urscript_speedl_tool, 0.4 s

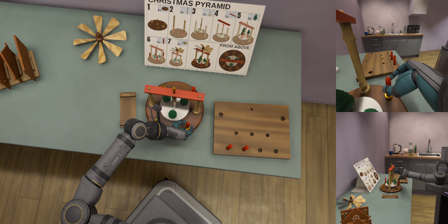R 65 1110 263, 47 70 54, 77 -2 -64, 9, tips 13 24 104, 13 55 105, 5 36 61. Base. Camera 1192, -1 96 27, 100 1 0

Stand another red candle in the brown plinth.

speedl(in_tool([0.000, 0.000, 0.000, 0.00, 0.00, 0.00]), a=5)
rq_move(251)
set_thumb([0.000, 0.012, 0.000])
set_index([0.003, -0.019, 0.000])
set_middle([0.000, 0.000, 0.000])
set_base([0.000, 0.000, 0.000])
